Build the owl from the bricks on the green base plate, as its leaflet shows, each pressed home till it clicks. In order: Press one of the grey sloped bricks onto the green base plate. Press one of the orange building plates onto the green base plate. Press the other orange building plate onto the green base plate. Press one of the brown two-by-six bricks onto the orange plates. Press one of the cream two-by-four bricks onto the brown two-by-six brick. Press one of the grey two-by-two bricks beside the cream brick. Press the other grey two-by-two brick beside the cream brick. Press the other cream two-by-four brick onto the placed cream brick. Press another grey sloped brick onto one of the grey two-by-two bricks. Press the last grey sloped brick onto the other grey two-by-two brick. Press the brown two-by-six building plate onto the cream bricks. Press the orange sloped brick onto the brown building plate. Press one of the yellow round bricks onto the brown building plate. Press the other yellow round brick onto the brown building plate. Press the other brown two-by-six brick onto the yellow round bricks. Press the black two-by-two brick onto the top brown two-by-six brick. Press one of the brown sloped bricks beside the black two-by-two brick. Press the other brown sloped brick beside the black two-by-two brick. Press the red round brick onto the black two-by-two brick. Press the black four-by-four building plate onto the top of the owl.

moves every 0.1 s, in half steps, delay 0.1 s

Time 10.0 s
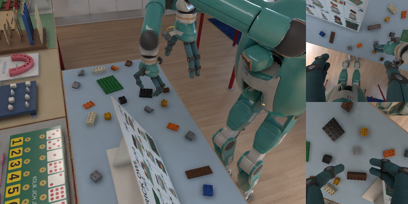C541 R502673467500600500580500440055t500463635i512536636m488536636e517600538 L528616435500600499445500583126t500575645i512426647m488426647e592573398

R498516501
R499516498
R499518498
R500520500
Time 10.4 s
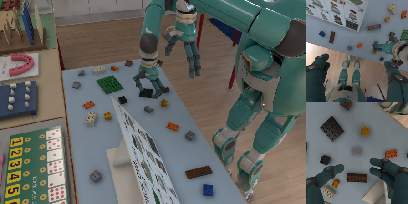C541 R502677467500600500580500440056t500463635i512536636m488536636e516601538 L528616435500600499445500583126t500575645i512426647m488426647e592573398

R500522500
R500524500
R500524500
R500522500
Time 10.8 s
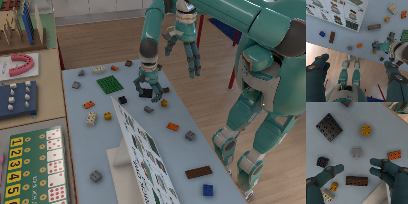C541 R502682467500600500580500440056t500463635i512536636m488536636e516604537 L528616435500600499445500583126t500575645i512426647m488426647e592573398

R500522500
R500520500
R500518500
R500516500
